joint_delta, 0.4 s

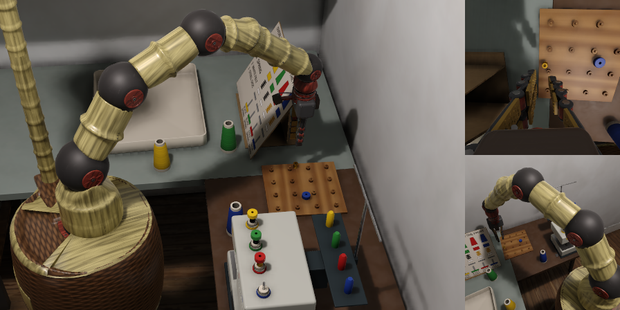R joints -6 36 25 69 5 49 22, 724 97 140, 0 7 -100, -32 -95 -6, 20. Torso joints 253. Base. Camera -167 -1185 1521, 33 65 -69, 89 -46 0

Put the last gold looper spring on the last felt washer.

R500558525482506429491500 B500500500
